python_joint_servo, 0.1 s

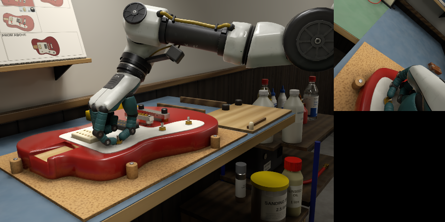R joints 45 2 58 33 -84 -59, 614 -160 52, 0 0 -100, 50 87 0, 2, tips 16 34 106, 20 58 109, 7 44 70, -10 41 62, -22 41 57. Torso joints 441. Base. Camera 343 369 258, 29 -93 -24, -96 -29 -4
arm.servo_j([0.790, 0.041, 1.009, 0.584, -1.471, -1.034])
arm.gripper.move(0.002)
arm.move_thumb(0.016, 0.034, 0.106)
arm.move_index(0.020, 0.058, 0.109)
arm.move_middle(0.007, 0.044, 0.070)
arm.move_ring(-0.010, 0.041, 0.062)
arm.move_little(-0.022, 0.041, 0.057)
torso.move(0.441)
base.move(0.000, 0.000, 0.000)

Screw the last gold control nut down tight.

arm.servo_j([0.788, 0.041, 1.009, 0.586, -1.470, -1.034])
arm.gripper.move(0.000)
arm.move_thumb(0.020, 0.040, 0.104)
arm.move_index(0.020, 0.052, 0.105)
arm.move_middle(0.007, 0.044, 0.069)
arm.move_ring(-0.010, 0.041, 0.063)
